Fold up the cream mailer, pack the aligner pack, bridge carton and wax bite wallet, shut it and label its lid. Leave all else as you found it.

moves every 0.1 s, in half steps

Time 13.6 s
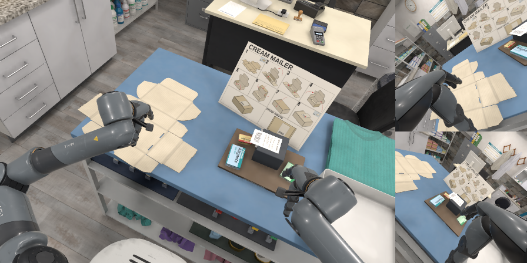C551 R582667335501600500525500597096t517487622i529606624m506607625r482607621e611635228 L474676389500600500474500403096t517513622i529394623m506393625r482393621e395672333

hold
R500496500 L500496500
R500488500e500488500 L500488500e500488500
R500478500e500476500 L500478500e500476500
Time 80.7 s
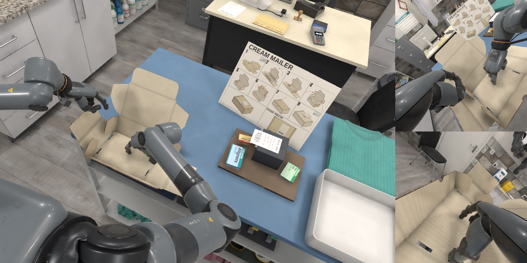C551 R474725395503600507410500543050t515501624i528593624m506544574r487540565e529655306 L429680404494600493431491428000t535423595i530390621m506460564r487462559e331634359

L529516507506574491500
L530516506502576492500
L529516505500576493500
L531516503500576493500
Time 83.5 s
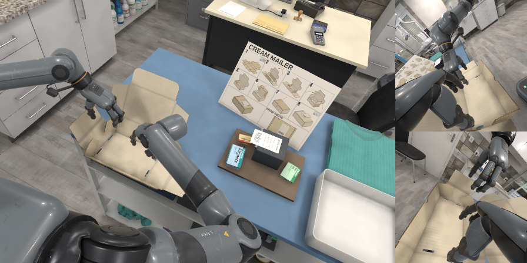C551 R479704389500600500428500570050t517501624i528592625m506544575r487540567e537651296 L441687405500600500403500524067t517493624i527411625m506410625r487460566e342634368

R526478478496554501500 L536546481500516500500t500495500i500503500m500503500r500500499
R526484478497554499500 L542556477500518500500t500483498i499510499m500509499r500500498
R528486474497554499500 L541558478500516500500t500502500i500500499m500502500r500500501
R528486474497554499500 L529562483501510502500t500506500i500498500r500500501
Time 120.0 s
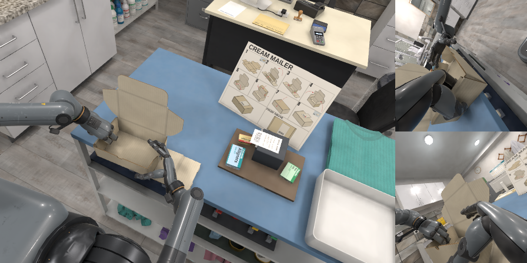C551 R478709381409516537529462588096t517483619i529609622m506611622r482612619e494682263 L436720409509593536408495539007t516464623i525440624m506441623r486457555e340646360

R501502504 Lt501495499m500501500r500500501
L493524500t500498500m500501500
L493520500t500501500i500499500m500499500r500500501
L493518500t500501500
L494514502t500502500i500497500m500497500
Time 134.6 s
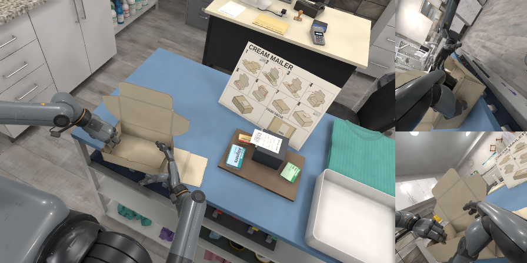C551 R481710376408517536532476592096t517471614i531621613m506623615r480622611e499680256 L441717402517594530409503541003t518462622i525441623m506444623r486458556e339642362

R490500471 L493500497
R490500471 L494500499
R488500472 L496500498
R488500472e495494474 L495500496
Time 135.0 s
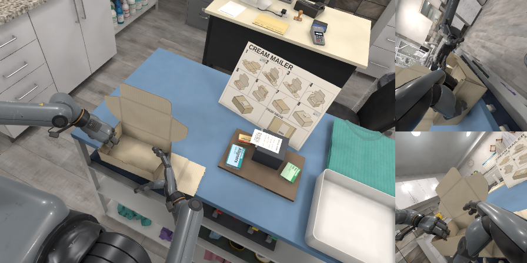C551 R479710370408517536532476592096t517471614i531621613m506623615r480622611e496679250 L440717402517594530409503541003t517462622i524443623m506443623r486458556e338641361

R490500473e496494476 L495498496
R495500484e497496485
Rr500500499 L500500500
R500500500
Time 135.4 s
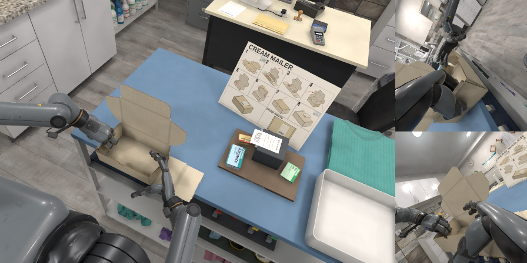C551 R478710366408517536532476592096t517471614i531621613m506623615r480622611e496678247 L440717401517594530409503541003t516463622i524443623m506443623r486458556e337641361

hold
hold
R500496500r500500501
R500482500 Lt502479492i499508497m500512494
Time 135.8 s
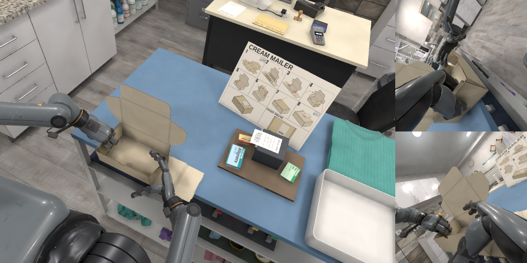C551 R478710366408517536531476592096t517471614i531621613m506623615r480622610e496678246 L440717401517594530409503541003t516463622i524443623m506443623r486458556e337641361

R499466498 Lt501485495i500505498m500509496
R494466487 Lt501489497i500503499m500507497
R487476473 Lt501491497i500502499m500506497
R483488463 L502502499t501492498i500501500m500505498
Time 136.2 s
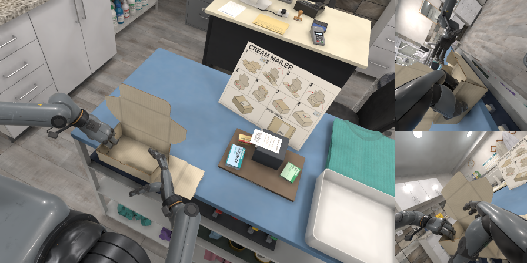C551 R476703363408517536532476592096t517471614i531621613m506623615r480622611e496676241 L440717401517594530409503541005t516464623i524442623m506443624r486458556e337641361

R481498460 L502506499502498503500t501493498i500501500m500504498
R485514469 L503508501t500494498i501500500
R492524481 L504510499501498504500t500495498m500503499
R498520494 L504512499502498506500i500499500
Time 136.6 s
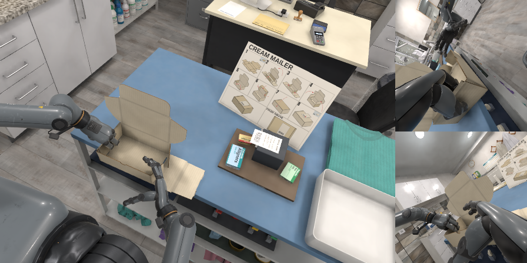C551 R473706356408517536531476592096t517471614i531621613m506623615r480622611e493675236 L440718401514594531408501540006t516464623i525442623m506443623r486458556e338642361

R503510505 L504514502
R506506508 L506514501502500503500t502495499
R506506508 L504516499
R506506508498502501500 L502518499499500503500
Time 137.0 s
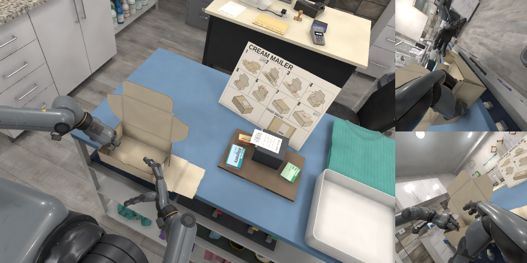C551 R473707357408517536531475592096t517471614i531621613m506623615r480622611e493675238 L441720402512594533408498539007t516465623i525441623m506443624r486457556e339643361

R504508509 L499522498499500506500
R503506508498500501500 L499526498
R503504505 L499530498498500504500r500500502
Rr500499500 Lt501492498
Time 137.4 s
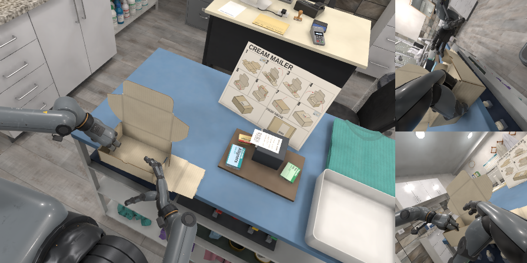C551 R474707358408517536532474591096t517471614i531621613m506623615r480623611e493676239 L441721402510593535408495540008t517467624i525441623m506444623r486458554e340644361

hold
hold
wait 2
Lt501487496i500502500m500503499r500500503
Lt502482494i500504499m500505498
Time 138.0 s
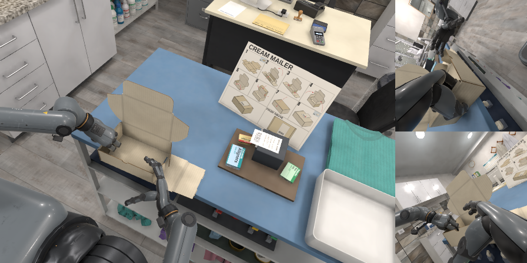C551 R474707358408517536532475591096t517471614i531621613m506623615r480622611e493676239 L441721402510593535408495540007t517466623i525442623m506445623r486458554e341644361

Li500504499m500505498
Lt502486495r500500502
L496524501497496502500t500495499i500499500m500501499r500500501
R501504504 L496520501496494501500t500501500i500498500m500499500
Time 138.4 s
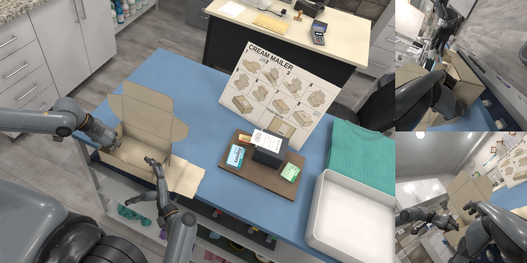C551 R474707358408517536532475591096t517471614i531621613m506623615r480622611e493676239 L441721402509593536408494538007t517467623i524443623m506445623r486457553e340644361

L496516501494494502500t500502500i500497500m500498500
L496510501496494501500t500502500i500496501m500498500r500500501
Rr500499501 L496506501t500502500i500496501m500497500r500500501
L496502501496498498500t500505500i501493501m500492501r500501502
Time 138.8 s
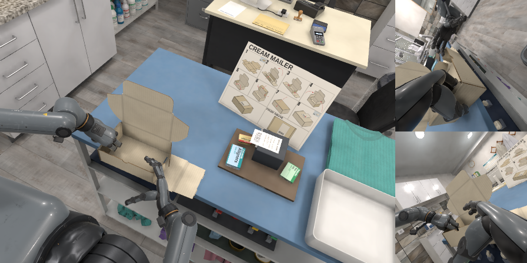C551 R474707358408517536532475591096t517471614i531621613m506623615r480622611e493676239 L441721402508593535407495536012t516470624i525439623m506442623r486457553e340645361

L497498502495500496500t500510500i501488501m500486501r500502506
L497494502497500495500t500513500i501485501m500483501r500502511
L497492502498500494500r500501511
L498490501497500492500i500495500r500500508
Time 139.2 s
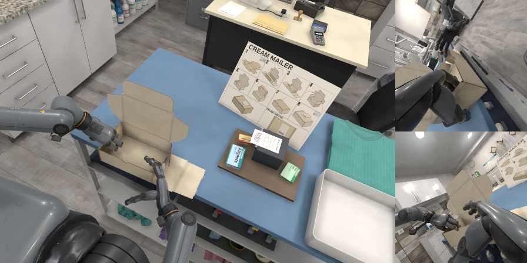C551 R474707359408517536532475591096t517471614i531621613m506623615r480622611e493676239 L441719402512594533407500536042t516483624i526424625m506424624r487460565e338644360

L498490501496500493500r500500508
L499490503497500495500r500500504
L501492502r500500499
R502504499
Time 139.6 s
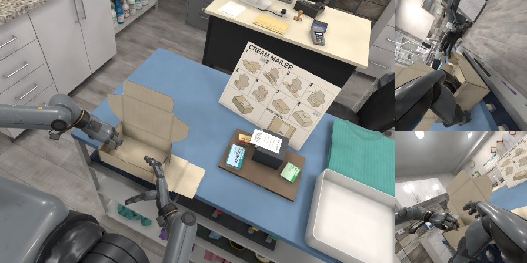C551 R474707359408517536532475591096t517471614i531621613m506623615r480622611e493676239 L441717402515594531407503536044t516484624i526423624m506423624r487460568e337643360

hold
hold
L502506503499500498500t501497500i500502500m500502500
R503500501 L505512504i500501500m500501500
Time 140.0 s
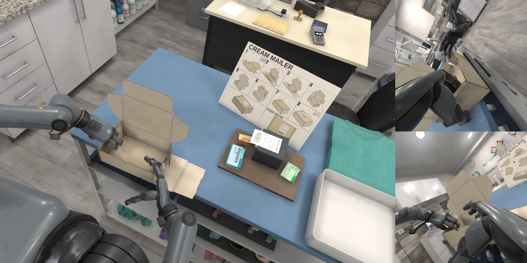C551 R474707359408517536532475591096t517471614i531621613m506623615r480622611e493676239 L441718402516594531407504535042t517483624i526424624m506424624r487460567e338643360

R514480500494502502500 L505514504t501492499i500503500m500503500r500500498
R531462499489504502500e536480479 L505514504t500496500i500503500m500503500r500499500
R549466499488502503500 L503514505499500498500t500494500i500503500r500500501
R567480499488502503500r500501500 L502518503t501489498i500506499m500506499r500500499
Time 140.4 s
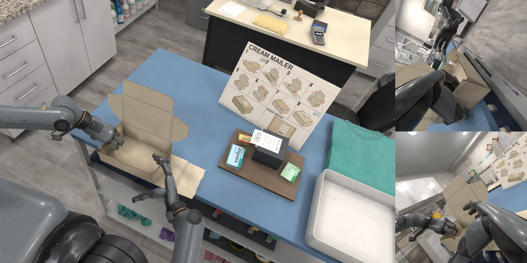C551 R482701358409518537534482592096t517471614i531621613m506623615r480622612e499673236 L442719403517593531407505536032t517476623i526428624m506427624r487460564e339644361

R571490506488502501500 L501518504t501484497i499508499m500508498r500500497
R568496512488504501500 L498516504t500504500i500499500m500500501r500500503
R560508525489504502500 Lt499508501r500500504
R551520538489502502500 Lt499510501
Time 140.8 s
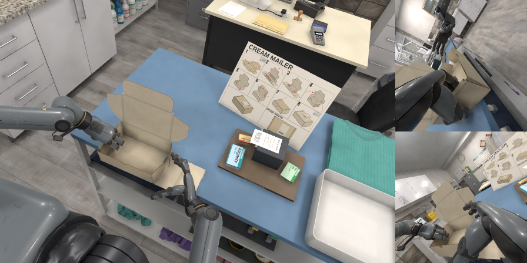C551 R495701360410520537536489593096t517471614i531621613m506623615r480623612e507671238 L443720403517593531407505536029t517475623i526429624m506430625r487459562e339644361

R546528551488502501500 Lt500505501m500498500r500500505
R540534557488504501500 Lt500501500r500500506
R539536558488504501500 Lt500499500
R535534553490504499500 Lr500500507
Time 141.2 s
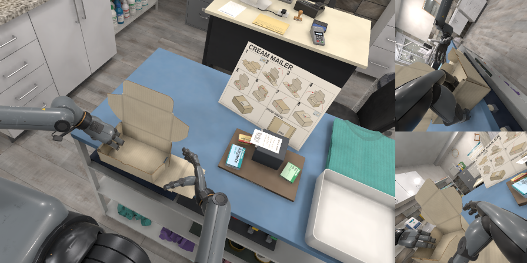C551 R506708373410523537538498593096t517471614i531621613m506623615r480623612e513673251 L442719403517593532407505536035t517479624i526428624m506428625r487459563e339644361

R523522535 Lt500499500r500500508
R508508512497502499500 Lr500500508
R501502502 Lr500500509
hold
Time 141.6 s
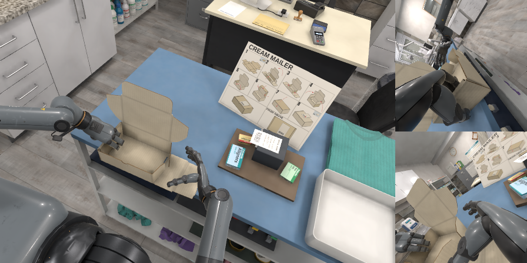C551 R508710375411524538539499592096t517471614i531621613m506623615r480623612e515673255 L442719403518593532407506536035t517479624i526428624m506428625r487460566e339644360

L499518503r500500508
hold
R502504506 Lr500499507
R503506508
hold
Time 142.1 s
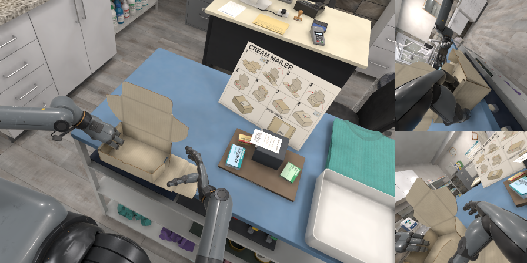C551 R508710376411524538539499592096t517471614i531621613m506623615r480623612e515674255 L442719403518593532407506536035t517479624i526428624m506428625r487461567e339644360

Lr500498506
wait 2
Lr500498506
Rt500502502i500498503m500499501r500497501
Rt500507504i499493506m500495504r503473506 Lr500498506
Rt500512506i499488508m500489507r506435492
Rt500512505i499489506m500487508r506427465 Lr500498506
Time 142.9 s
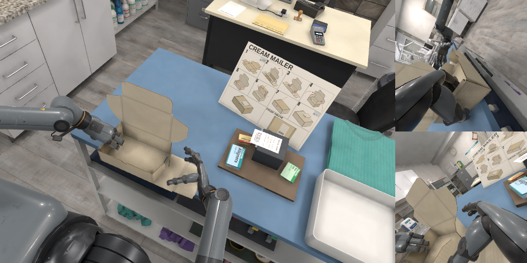C551 R508710376411524538539499592096t517475617i530618617m506620617r482605617e515674256 L442719403518593532407506536035t517479624i526428624m506428625r487460566e339644360

R501502504t500510504i499491505m500489506r503452454 L498518504
Rm500494503r501482468
L499518503
R502504506r500499494 Lr500499505
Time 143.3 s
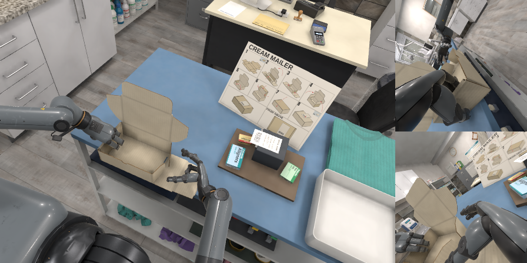C551 R508710376411524538539499592096t517487622i529606623m506607624r487541572e515674255 L442719403518593532407506536035t517479624i526428624m506428625r487460567e339644360

Rr500500495
Rr500500496
hold
hold
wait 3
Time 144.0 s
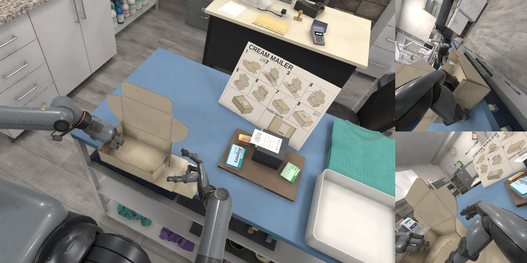C551 R508710376411524538539499592096t517487622i529606623m506607624r487540567e515674256 L442719403518593532407506536035t517479624i526428624m506428625r487460566e339644360

R497506507t500510502i499493501m500496500
R489508509499500498500t500515502i499487501m500491500e507498503
R488510510498500497500t500517501i499485501m500488500e507498503
R489508512498500497500t500512500i499488500m500488500
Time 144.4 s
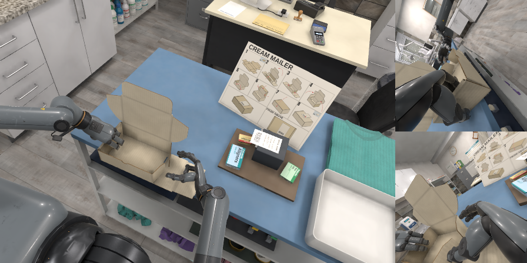C551 R506712377411525538539499592078t517501624i528593625m506599624r487540567e515674256 L442719403518593532407506536035t517479624i526428624m506428625r487460566e339644360

R489508512498500497500t500511500i499488500m500488500
R489510512t500509500i499488500m500488500
R489510512499500498500t500508500i500495500m500488500
R489510512498500497500i500496500m500495500
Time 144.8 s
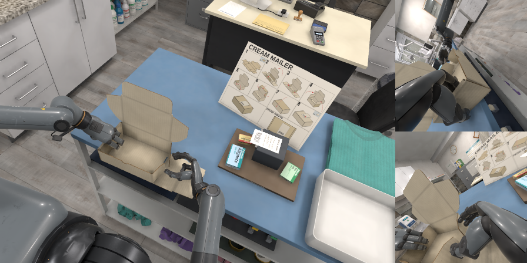C551 R503713379411527537539499592051t517513624i527580625m506583625r487540567e515674257 L442719403518593532407506536035t517479624i526428624m506428625r487460566e339644360

R488510510498500497500m500495500
R488510510m500499500 Lr500500505
R488510510499500498500t500505500i500496500m500497500r500500497
R487510513498500497500t499500500i500499500m500499500r500499500
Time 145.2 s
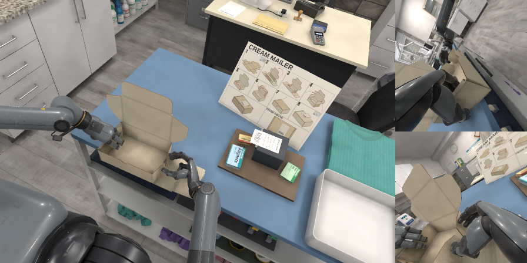C551 R500715381412530537539499592045t517516624i526578625m506579625r487540566e514674259 L442719403518593532407506536035t517479624i526428624m506428625r487460566e339644360

R481508515t500499500m500499500r500500501
R474506515i500502500
R469506515i500501500
R476504514
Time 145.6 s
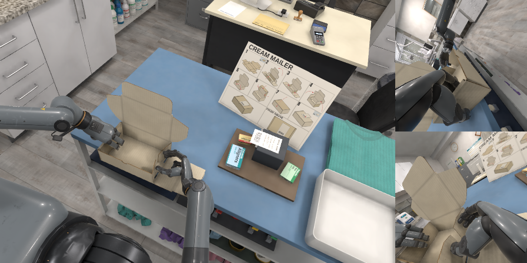C551 R494716383412531537539499592046t517516624i526578625m506579625r487540567e513675260 L442719403518593532407506536035t517479624i526428624m506428625r487460566e339644361

R512500492503508505500
R547498466507516507500
R553496446508520509500 L497518502
R542494436509520511500
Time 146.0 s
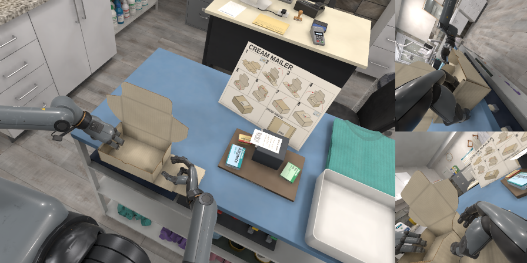C551 R501715377415525547547497588046t517516624i526578625m506579625r487540567e509676252 L442719403518593532407506536035t517479624i526428624m506428625r487460566e339644360

R533496430509520511500 Lr500499506
R528496426509520511500
R525496426509518511500
R524500427509518511500e441490450
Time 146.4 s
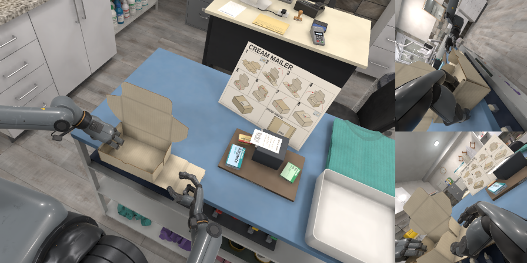C551 R508713359423514562562495579046t517516624i526578625m506579625r487540567e496675238 L442719403518593532407506536035t517479624i526428624m506428625r487460566e339644360

R518516433509522511500e434492462
R510532438508526512500e427498476
R500550445505528511500e433498486
R497562452504528509500e438502500
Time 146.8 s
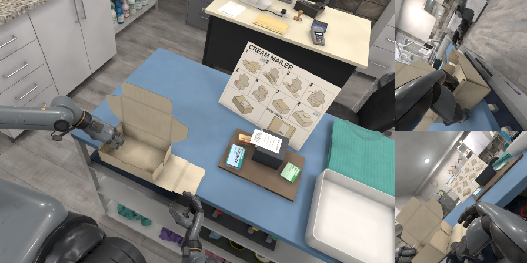C551 R510720345436505577576497564046t517516624i526578625m506579625r487540567e482673232 L442719403518593532407506536035t517479624i526428624m506428625r487460566e339644360

R497566456504528509500e434506517 Lr500499505
R496566464504528509500e439510528
R493560497504518507500e469516540
R493552529502508503500
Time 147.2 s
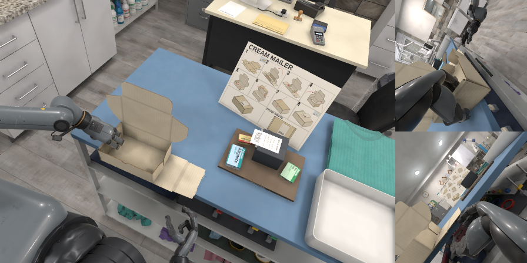C551 R509733341449499586586499551046t517516624i526578625m506579625r487540567e470676238 L442719403518593532407506536035t517479624i526428624m506428625r487460567e339644361

R497532528
R500512514
hold
R501500502
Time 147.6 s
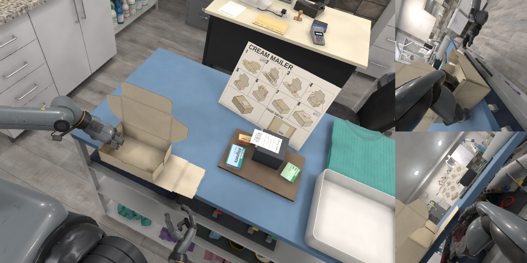C551 R508736343450499586586499550046t517516624i526578625m506579625r487540567e471678242 L442719403518593532407506536035t517479624i526428624m506428625r487460566e339644360

R504502507 Lr500500505
R514502532
R522498555498498501500
R520478549498490501500
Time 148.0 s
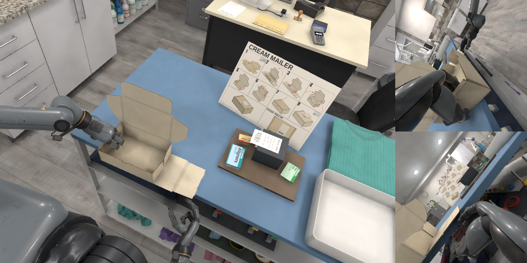C551 R511735350448499586586500552046t517516624i526578625m506579625r487540567e474679246 L442719403518593532407506536035t517479624i526428624m506428625r487460566e339644361

R513456527499484498500
R507440514499478498500
R499436510499472498500e560484463
R495440515499468496500e568484472
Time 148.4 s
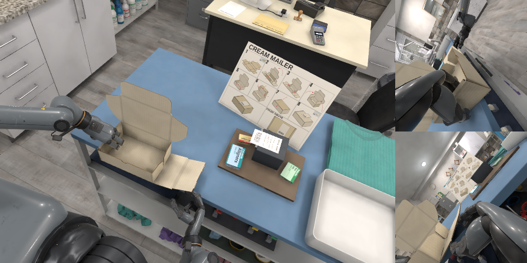C551 R512722353434501575575499566046t517516624i526578625m506578624r487540567e483677240 L442719403518593532407506536035t517479624i526428624m506428625r487460566e339644361

R490448518499464496500e569486485
R487450520501464494500e568488498
R487452520502466492500
R485462522505470485500i500501500
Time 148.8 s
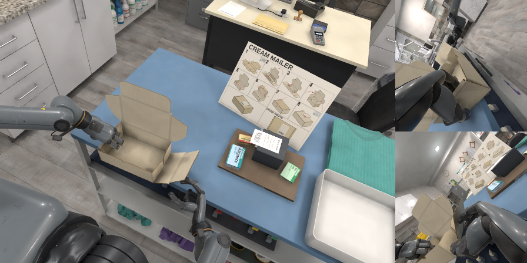C551 R508711356417505555555494583046t517516624i526577625m506578624r487540567e498674238 L442719403518593532407506536035t517479624i526428624m506428625r487461566e339644360

R485474522507476478500 Lr500499506
R484480523510478475500
R485482524510480472500
R483482525510480472500
